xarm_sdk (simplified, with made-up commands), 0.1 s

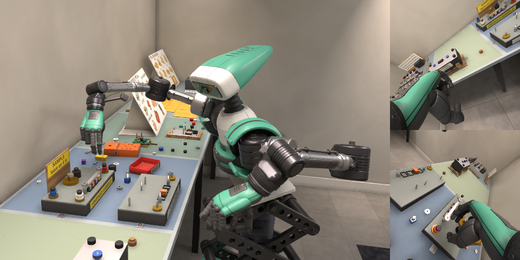R 592 -28 136, -1 0 -100, 13 99 0, 31, tips 15 23 124, 24 69 125, 7 69 125, -10 40 66, -21 40 59. L 283 580 167, 1 0 -100, -99 16 -1, 23, tips 16 -20 107, 17 -73 108, 6 -43 74, -10 -40 66, -22 -39 60. Base. Camera 509 1290 663, -19 -93 -33, -98 18 5
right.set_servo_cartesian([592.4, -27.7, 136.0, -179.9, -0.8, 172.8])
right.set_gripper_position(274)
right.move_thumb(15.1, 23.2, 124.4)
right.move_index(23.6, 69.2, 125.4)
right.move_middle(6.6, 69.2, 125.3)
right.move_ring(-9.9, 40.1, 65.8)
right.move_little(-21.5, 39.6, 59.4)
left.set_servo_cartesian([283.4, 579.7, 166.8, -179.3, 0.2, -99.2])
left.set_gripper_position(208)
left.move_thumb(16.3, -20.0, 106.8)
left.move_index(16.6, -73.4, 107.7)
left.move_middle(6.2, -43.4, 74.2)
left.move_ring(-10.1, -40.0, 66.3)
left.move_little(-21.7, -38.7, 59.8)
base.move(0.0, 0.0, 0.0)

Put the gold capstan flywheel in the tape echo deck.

right.set_servo_cartesian([646.2, -74.6, 134.6, -179.9, -0.3, 151.8])
right.move_thumb(15.0, 23.5, 124.7)
right.move_index(23.6, 70.2, 125.4)
right.move_middle(6.6, 70.2, 125.2)
right.move_ring(-9.9, 40.1, 66.8)
right.move_little(-21.6, 38.6, 59.5)
left.set_servo_cartesian([283.4, 579.9, 166.7, -179.4, 0.2, -99.2])
left.set_gripper_position(204)
left.move_thumb(15.8, -20.1, 106.8)
left.move_index(16.5, -73.6, 107.9)
left.move_middle(6.2, -43.6, 73.9)
left.move_ring(-10.1, -39.9, 66.2)
left.move_little(-21.4, -38.6, 59.8)
